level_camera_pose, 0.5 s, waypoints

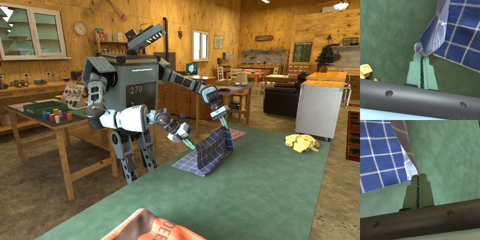R 57 419 948, 68 73 7, 65 -55 -51, 2. L 280 423 1234, 37 83 -43, -66 56 51, 2. Base. Camera 1374, 0 29 96, 100 2 0
R514605487568573507565445449002 L570606558537583457434556551002 B500500500

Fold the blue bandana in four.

R505612494570571505564441451005 L561613565539580455436559549001
